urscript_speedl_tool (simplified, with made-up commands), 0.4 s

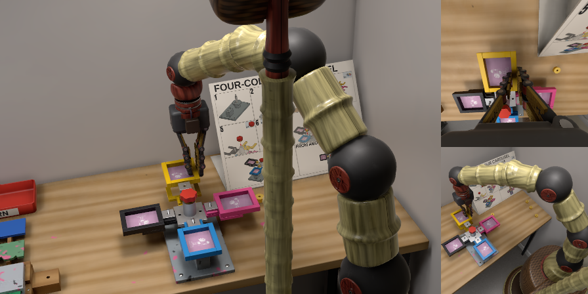R -113 933 1357, 1 100 -1, 98 -1 22, 11. Camera 1059, -3 54 84, 100 5 0

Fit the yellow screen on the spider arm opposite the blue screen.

speedl(in_tool([0.000, -0.001, 0.008, 0.00, 0.00, 0.00]), a=5)
rq_move(255)
